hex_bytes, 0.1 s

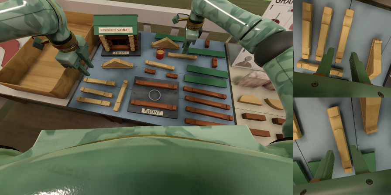R 210 419 470, 1 100 -1, 16 1 99, 33. L -252 359 283, 0 100 1, 17 -1 98, 33. Base. Camera 1323, 0 92 39, 100 0 0

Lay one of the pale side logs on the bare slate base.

7F37F688E7E78047FCB26800800800800800800B45800800800
